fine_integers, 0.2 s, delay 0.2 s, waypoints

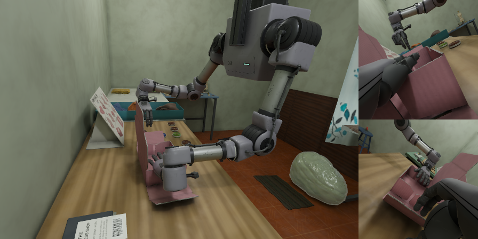R 423 -301 888, 0 27 -96, -2 96 27, 47, tips 15 16 124, 23 78 125, 5 78 125, -11 40 66, -27 38 59. L 394 71 787, -11 -46 -88, -11 88 -45, 29, tips 56 -104 74, 30 -143 97, 5 -153 102, -20 -145 97, -44 -122 85. Base. Camera 564 726 1256, -29 -91 -31, -96 28 6
42295,-30081,88844,-361,31119,4297,4705,1489,1560,12419,2327,7768,12500,500,7763,12532,-1128,3980,6617,-2703,3752,5938,39369,7052,78662,1254,-29185,7118,2911,5603,-10400,7401,3029,-14310,9665,500,-15312,10152,-2010,-14469,9743,-4424,-12183,8494,0,0,0

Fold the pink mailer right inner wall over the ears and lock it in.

42029,-30050,88748,-360,31144,4271,4777,1451,1494,12403,2335,7786,12502,500,7826,12518,-1143,3978,6628,-2706,3751,5983,38540,7040,77749,1336,-29097,7438,3070,5803,-10300,7501,3033,-14339,9740,500,-15341,10114,-2018,-14441,9756,-4452,-12178,8492,-2,1,-1
